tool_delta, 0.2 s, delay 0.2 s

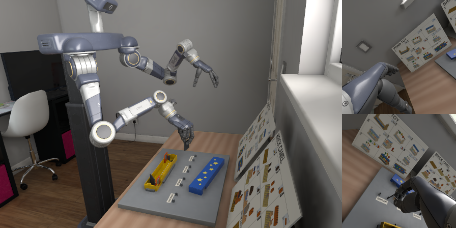R 49 461 1015, 7 100 -4, 90 -7 -43, 0, tips 16 39 124, 24 54 125, 7 52 126, -10 42 56, -22 42 51. L 173 253 1286, 0 100 0, -95 0 33, 96, tips 15 12 123, 21 -106 124, 4 -106 125, -13 -107 122, -28 -104 102. Base. Camera 579, -2 30 95, 100 5 0

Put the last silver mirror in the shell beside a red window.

R486480495501503464500t501515495i498493497m498493496r500501499l500501499 L500500500500500500500 B500500500
